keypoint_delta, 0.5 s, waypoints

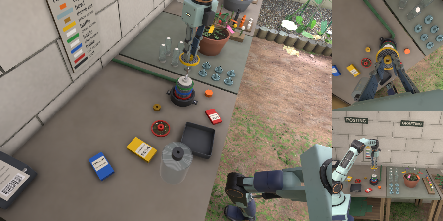R 124 419 617, 0 100 -1, 77 1 64, 23. Base. Camera 666, 6 78 63, 100 -8 0

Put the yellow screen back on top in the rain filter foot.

R501519500508500508493499495 B500500500
